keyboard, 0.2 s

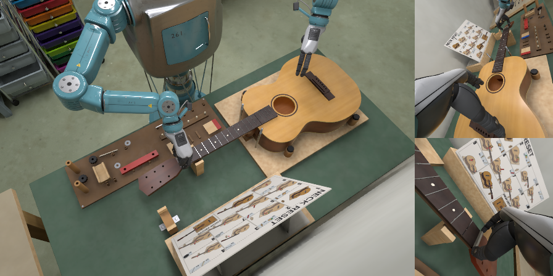R -92 960 393, -22 97 -14, 52 -1 -85, 26, tips 15 18 124, 15 74 126, 7 45 64. L 352 860 752, 0 100 0, 23 0 97, 96, tips 15 12 123, 21 -106 124, 4 -106 125. Base. Camera 1089, 0 89 45, 100 0 0

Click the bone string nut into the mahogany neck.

R> f2 x15 thumb 0 -2 0 index -1 3 0
